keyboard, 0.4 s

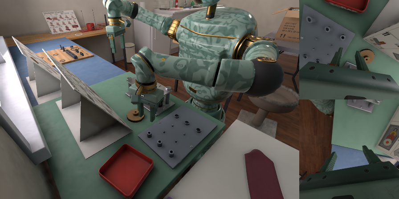R -176 260 838, 0 100 0, -36 0 -93, 80. L -14 381 414, -1 100 -1, -84 0 54, 39. Base. Camera 461, -1 59 81, 100 1 0

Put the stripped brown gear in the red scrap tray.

L> a37 f5 w59 e10
